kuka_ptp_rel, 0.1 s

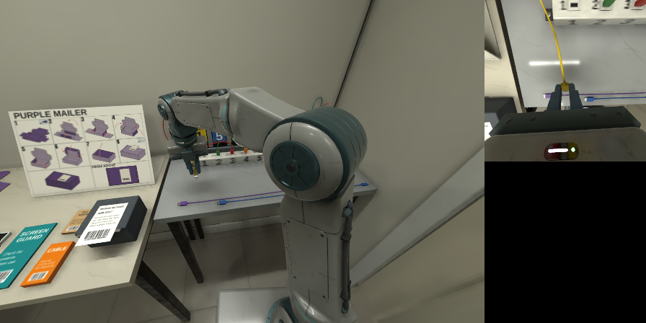R joints -19 14 25 88 -9 77 34, 438 297 98, 7 -1 -100, 20 -98 3, 14. Torso joints 220. Head -2 38. Camera 10 147 464, 79 -3 -61, -3 -100 0

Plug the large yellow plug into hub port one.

PTP_REL {A1 -0.21, A2 -1.63, A3 -0.30, A4 2.21, A5 -1.86, A6 -3.81, A7 1.29}
GRIP(0.0)
